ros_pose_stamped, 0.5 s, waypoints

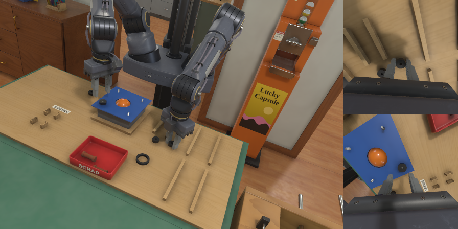R 547 -173 119, 0 0 -100, 84 -54 0, 40. L 614 111 28, 0 0 -100, 60 80 -1, 25. Base. Camera 1283 116 634, -81 -3 -59, -17 97 18
right_pose: {position: {x: 0.5473, y: -0.1729, z: 0.1193}, orientation: {x: 0.878, y: 0.479, z: 0.000, w: 0.001}}
right_gripper: {position: 0.0397}
left_pose: {position: {x: 0.6136, y: 0.1110, z: 0.0283}, orientation: {x: -0.315, y: -0.949, z: 0.002, w: 0.001}}
left_gripper: {position: 0.0246}
base: {forward: 0.0000, left: 0.0000, turn_left: 0.000}

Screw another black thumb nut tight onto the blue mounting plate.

right_pose: {position: {x: 0.5014, y: -0.2082, z: 0.1194}, orientation: {x: 0.546, y: 0.838, z: 0.001, w: 0.000}}
left_pose: {position: {x: 0.6126, y: 0.1098, z: 0.0500}, orientation: {x: -0.302, y: -0.953, z: 0.000, w: -0.002}}
left_gripper: {position: 0.0014}
